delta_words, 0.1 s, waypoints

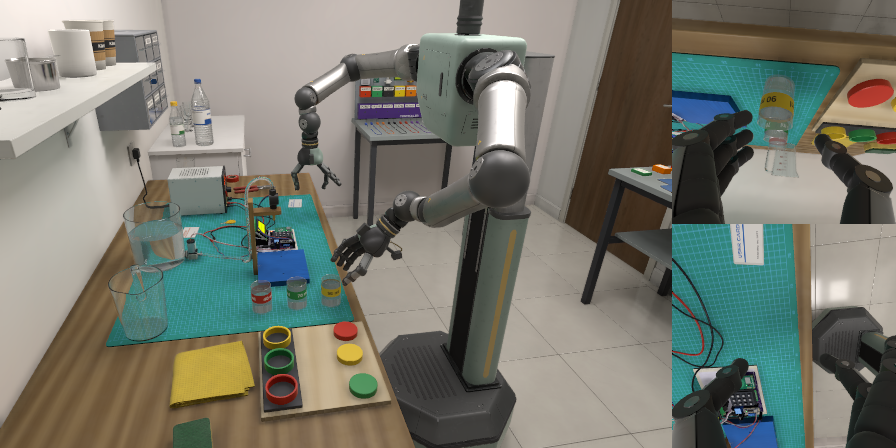R -88 572 1552, 0 100 0, 99 0 15, 80, tips 0 -50 145, 23 102 129, 0 48 146, -23 102 130. L 29 602 1002, -66 75 -8, 15 3 -99, 69, tips 0 44 145, 23 -43 146, 0 -42 147, -23 -42 147. Base. Camera 710, 0 42 91, 100 -1 0

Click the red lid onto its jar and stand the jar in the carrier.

R left 1 away 1 close 1t500501500m500500500r500500500 L up 1 near 19 tipaway 3 ccw 5 tipright 6 open 3t500502500i500498500m500499500r500499500 B500500500
